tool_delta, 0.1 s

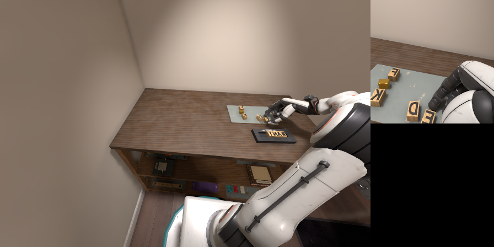R 497 509 536, -48 88 7, 16 1 99, 22, tips 22 36 176, 22 98 178, 9 62 105, -14 57 93, -30 55 84. Base. Camera 546, 0 72 70, 100 0 0

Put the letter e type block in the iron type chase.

R500500500500500500494t500504501i500495500m500500500r500500499l500500500 B500500500
